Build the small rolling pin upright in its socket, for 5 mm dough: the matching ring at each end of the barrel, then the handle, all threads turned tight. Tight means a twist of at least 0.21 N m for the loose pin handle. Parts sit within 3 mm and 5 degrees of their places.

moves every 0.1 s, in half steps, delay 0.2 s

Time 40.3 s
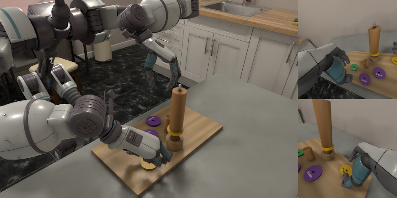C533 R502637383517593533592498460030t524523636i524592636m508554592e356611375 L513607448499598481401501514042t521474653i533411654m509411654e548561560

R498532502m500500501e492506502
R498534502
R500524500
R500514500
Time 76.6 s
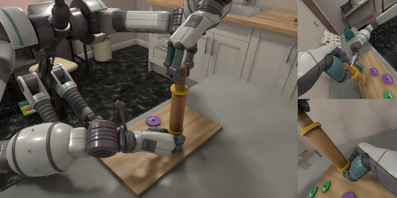C533 R522633403548547574584499446011t523536653i524579655m509556579e361632383 L524574405500600500559500581023t521465653i535421655m509421654e540572521

L498500500500418500500t500502500i500496500m500497500
L498498502500408498500t501506500i499493500m500492500e514464551
L498498502498406498500t501508500i499493500m500490500
L498498500498406498500t501506500m500493500e501470516
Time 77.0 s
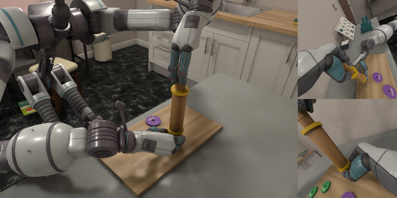C533 R522633403548547574584500445011t524536653i524579655m509556579e361632383 L524574404500600501512499599030t521467653i534417655m509417654e543568530

L498500500498404498500t500502500m500499500
L498500498500402498500
L498496500500396498500
L498498500500392496500e463446440
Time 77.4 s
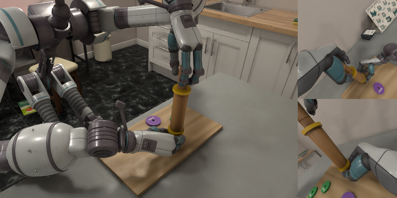C533 R522633402548547574584500445011t524536653i524579655m509556579e362632383 L524574404499600500438499578040t521472653i534412655m509412654e541560530

Rt506531489 L496498498502390496500e447412434
L496498498502388496500e429380435
L498496500502386496500m500500501e409364434
L502494502502388496500e397376428
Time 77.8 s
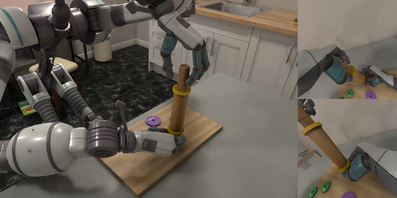C533 R522633403548547574584500446011t524536653i524579655m509556579e361632383 L523575404498600499402498519040t521472653i534412655m509412654e531544517

L502492502502390496500e397410420
L500496502504394498500e388424419
L500498500504406498500e385434425
L500492500502418498500e387444435
